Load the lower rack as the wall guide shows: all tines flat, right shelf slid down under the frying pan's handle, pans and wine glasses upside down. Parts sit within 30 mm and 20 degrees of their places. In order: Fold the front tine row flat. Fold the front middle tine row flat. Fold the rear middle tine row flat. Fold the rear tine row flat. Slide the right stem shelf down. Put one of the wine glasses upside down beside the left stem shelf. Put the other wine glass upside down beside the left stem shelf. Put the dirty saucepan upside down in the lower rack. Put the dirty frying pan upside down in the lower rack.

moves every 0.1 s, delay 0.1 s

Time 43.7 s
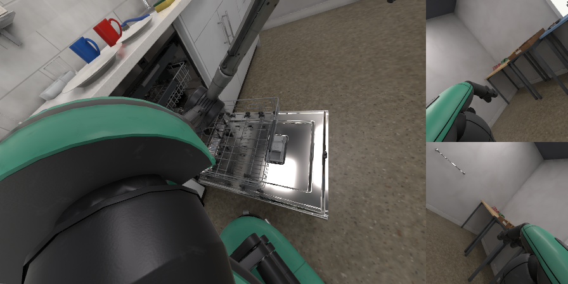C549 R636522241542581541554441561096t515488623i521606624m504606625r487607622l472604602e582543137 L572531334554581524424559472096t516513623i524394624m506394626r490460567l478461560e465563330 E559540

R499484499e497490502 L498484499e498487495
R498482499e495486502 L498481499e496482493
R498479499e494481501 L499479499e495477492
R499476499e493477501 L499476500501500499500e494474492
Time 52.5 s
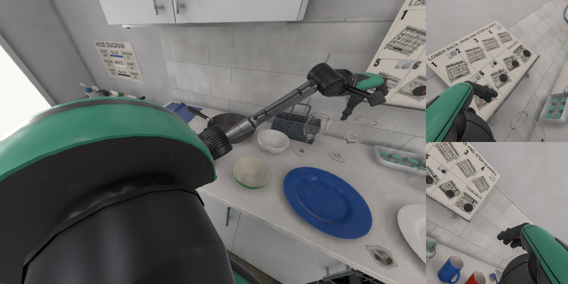C541 R675543257545581539556441558096t515488623i521606624m504606625r487607622l472604602e594562163 L616552353555581521423559477096t516513623i524394624m506394626r490460566l478461560e502574333 E559540

B513497584
B513498580
B512498575
B511498569
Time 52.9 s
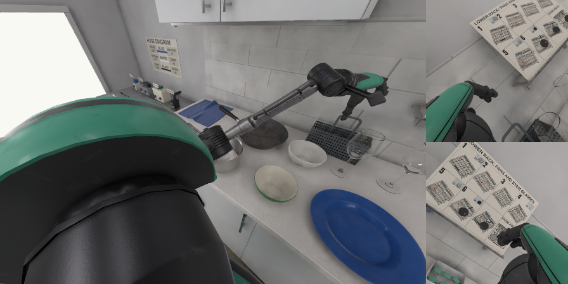C541 R675543257545581539557441558096t515488623i521606624m504606625r487607622l472604602e594562163 L616553353555581521423559477096t516513623i524394624m506394626r490460566l479461560e501574333 E559540

B509498563
B508498556
B508498547
B507498538
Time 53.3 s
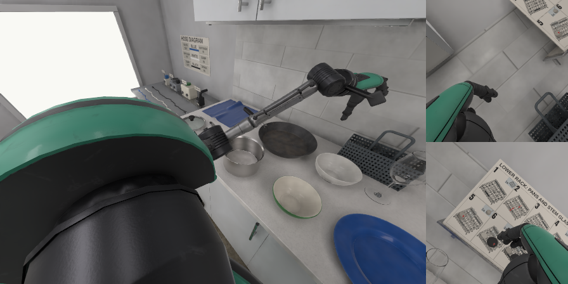C541 R675543257545581538556441558096t515488623i521606624m504606625r487607622l472604602e595562164 L616553353555581521423559476096t516513623i524394624m506394626r490460566l478461560e501574333 E559540

B505499529
B503499520
B501500510
hold
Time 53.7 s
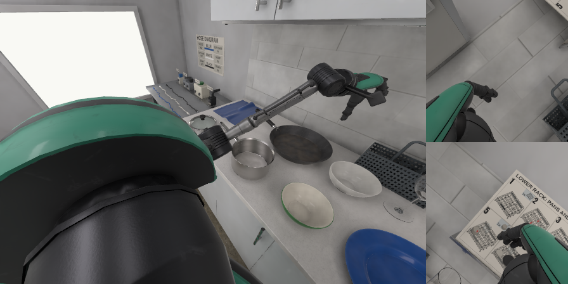C541 R675543257545581538557441558096t515488623i521606624m504606625r487607622l472604602e596562165 L616553353555581521423559476096t516513623i524394624m506394626r490460566l478461560e499574333 E559540

hold
hold
hold
hold
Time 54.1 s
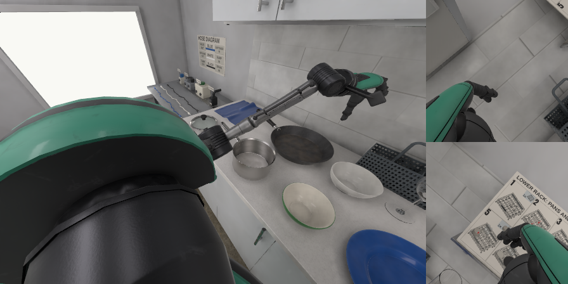C541 R675543257545581539556441558096t515488623i521606624m504606625r487607622l472604602e597562166 L616552353555581521423559477096t516513623i524394624m506394626r490460566l478461560e499574333 E559540

hold
hold
hold
E490499
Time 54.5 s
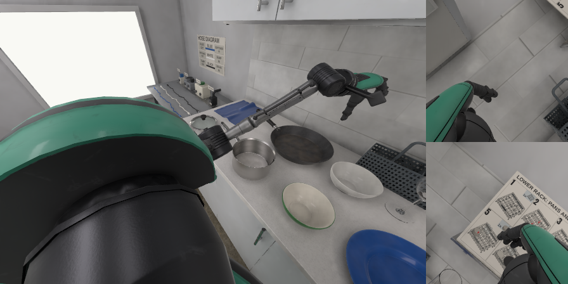C541 R675543257545581539556441558096t515488623i521606624m504606625r487607622l472604602e597562166 L616553353555581521423559477096t516513623i524394624m506394626r490460566l479461560e499574333 E559540

E467496
E434493
E400489
E372487
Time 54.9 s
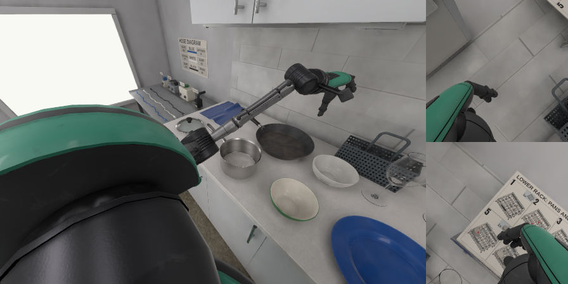C540 R668544282538581545547441566096t515488623i521606624m504606625r487607622l472604602e605562180 L596553369551581529427559465096t516513623i524394624m506394626r490460566l478461560e484574331 E550539

E354485
E347484
E354484
E373486
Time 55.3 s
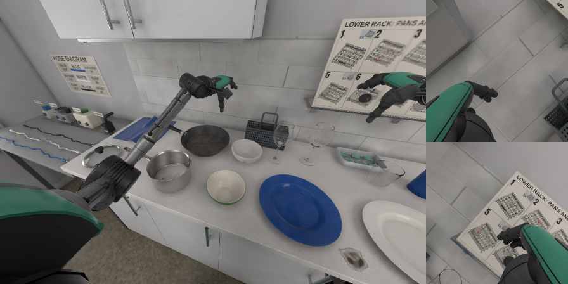C537 R610545366507581559503441581096t515488623i521606624m504606625r487607622l472604602e613563246 L502554398527581553459559431096t516513623i524394624m506394626r490460566l479461560e429575304 E517536

E402489
E439494
hold
hold
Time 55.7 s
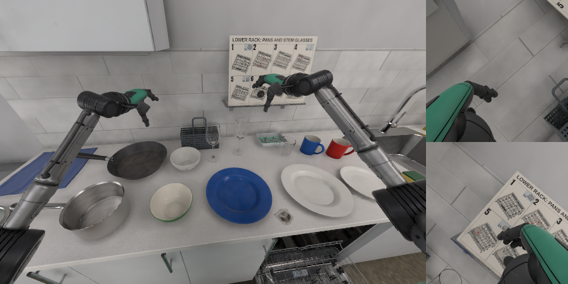C535 R547546397484581557471441575096t515488623i521606624m504606625r487607622l472604602e597564288 L435555385504581559489559420096t516513623i524394624m506394626r490460566l479461560e405576270 E494533

hold
hold
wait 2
R488505501496499498500t500502501i500498501m500498500r500498500l500499501
R476510503492498497500t500503501m500499500r500497500l500498501
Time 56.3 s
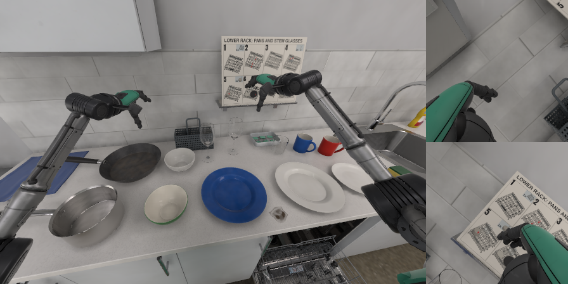C535 R543546398482581556469441575096t515488623i521606624m504606625r487607622l472604602e596564291 L431555383502581559491559420096t516513623i524394624m506394626r490460566l478461560e404576267 E492533

R468513504490497496500t500510503i500495502m500497501
R468513504490497496500t500502501i500498501m500499500
R468514504489497495500t500498500i499500500m500499500
R469514504489498496500t500496499i500502500
